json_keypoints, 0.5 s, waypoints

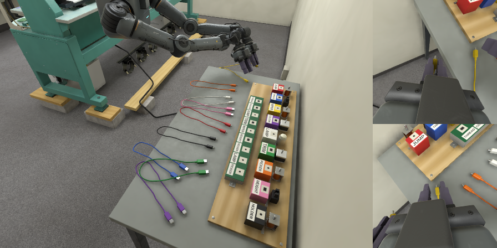R 713 -51 73, 49 -51 -71, -72 -69 0, 27. L 768 93 47, 48 -51 -71, -73 -69 0, 12. Base. Camera 562 -1234 734, -13 71 -69, 98 18 0
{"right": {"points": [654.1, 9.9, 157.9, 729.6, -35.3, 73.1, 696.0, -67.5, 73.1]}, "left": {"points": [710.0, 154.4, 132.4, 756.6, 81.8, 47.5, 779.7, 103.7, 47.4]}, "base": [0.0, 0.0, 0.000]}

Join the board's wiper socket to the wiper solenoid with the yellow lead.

{"right": {"points": [653.3, 9.5, 104.9, 728.3, -36.5, 20.1, 694.4, -68.3, 20.1]}, "left": {"points": [709.8, 154.4, 132.3, 760.6, 85.8, 47.4, 775.3, 99.7, 47.3]}, "base": [0.0, -0.1, 0.000]}
